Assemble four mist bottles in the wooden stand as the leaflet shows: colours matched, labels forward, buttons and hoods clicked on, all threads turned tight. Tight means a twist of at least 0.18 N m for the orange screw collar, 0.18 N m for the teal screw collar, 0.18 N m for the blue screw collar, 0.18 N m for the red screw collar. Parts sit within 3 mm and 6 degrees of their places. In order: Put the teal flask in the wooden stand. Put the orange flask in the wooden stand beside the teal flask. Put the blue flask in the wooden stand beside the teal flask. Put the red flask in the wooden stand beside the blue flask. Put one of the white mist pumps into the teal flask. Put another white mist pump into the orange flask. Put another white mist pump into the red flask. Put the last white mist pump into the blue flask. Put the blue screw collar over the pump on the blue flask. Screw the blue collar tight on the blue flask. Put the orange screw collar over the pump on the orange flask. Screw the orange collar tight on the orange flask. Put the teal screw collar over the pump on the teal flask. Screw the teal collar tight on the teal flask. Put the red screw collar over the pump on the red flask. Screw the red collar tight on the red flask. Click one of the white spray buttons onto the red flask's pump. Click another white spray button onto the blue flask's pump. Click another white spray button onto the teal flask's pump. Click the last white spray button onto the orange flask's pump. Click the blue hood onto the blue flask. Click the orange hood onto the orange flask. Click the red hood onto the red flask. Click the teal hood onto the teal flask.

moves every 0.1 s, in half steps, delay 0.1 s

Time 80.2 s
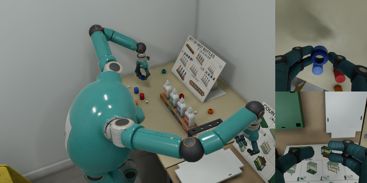C539 R594759459500600500462500593022t500480629i512519631m488519630e529716425 L482797656500600500579500439025t500520645i512478646m488478646e414707654

L540450414499486503500
L544464408498486501500
L549470404498486501500
L550472403498486501500
L554472406500488500500
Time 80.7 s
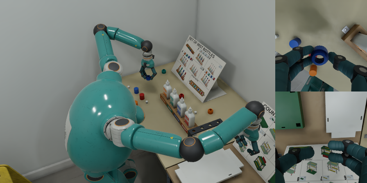C539 R594759459500600500462500593022t500480629i512519631m488519630e529716425 L492785634499600500586501450025t500520645i512478647m488478646e424708658

L558472407500488500500
L562472410497486499500
L563472413497486499500e617512493
L566472415500486500500e622506483
R500500500 L568472416500486500500e621502470
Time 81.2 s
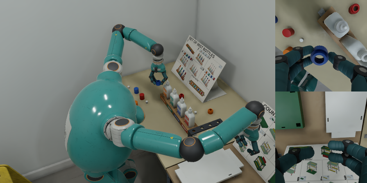C539 R594759459500600500462500593022t500480629i512519631m488519630e529716425 L507778609500600500592500460025t500520645i512478647m488478646e453712660

L571472419500486500500e617498459
L575472422500488500500e608494452
L575472424499488498500
L572480427500486500500
L568486433499488498500
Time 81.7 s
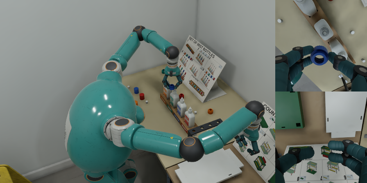C539 R594760459500600500462500593022t500480629i512519631m488519630e529716425 L529770585499600501596501473025t500520645i512478647m488478646e489712645

L551498450499490498500
L532508471499492498500
L515508488
hold
hold
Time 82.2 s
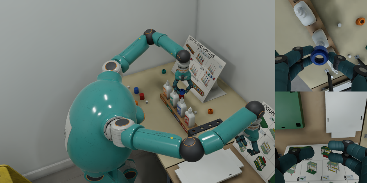C539 R594759459500600500462500593022t500480629i512519631m488519630e529716425 L539770576500600500598500480025t500520645i512478647m488478646e497712638

hold
L500514500
L500530500
L500544500
L502546499
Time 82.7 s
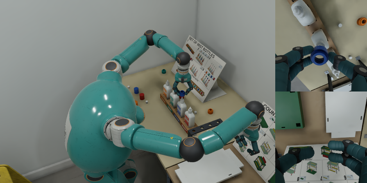C539 R594759459500600500462500593022t500480629i512519631m488519630e529716425 L539774576500600500598500480025t500520645i512478647m488478646e497714638

L499540498
L500528500
L500518500
L500512500498492501500
L500506500498460501500
